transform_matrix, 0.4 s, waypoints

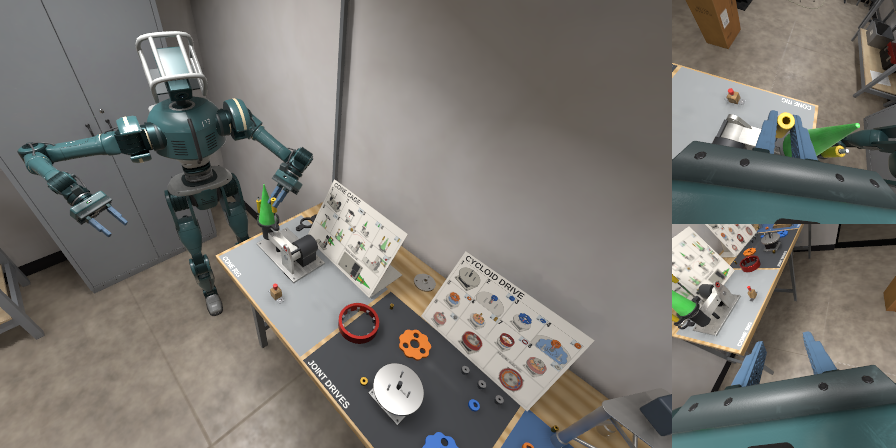R 434 -353 299, 67 46 -58, 56 -83 0, 53. L 534 166 279, 20 -73 -65, -97 -25 -1, 19. Base. Camera 1490 -184 1088, -61 41 -67, 52 85 5
right matrix: 0.477 0.565 0.674 0.434 0.327 -0.825 0.460 -0.353 0.816 0.001 -0.578 0.299; gripper: 0.053
left matrix: 0.156 -0.967 0.200 0.534 -0.634 -0.253 -0.731 0.166 0.757 -0.012 -0.653 0.279; gripper: 0.019
base: 0.000 0.000 0.000

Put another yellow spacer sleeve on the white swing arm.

left matrix: 0.157 -0.967 0.199 0.534 -0.634 -0.254 -0.731 0.165 0.757 -0.012 -0.653 0.270; gripper: 0.009
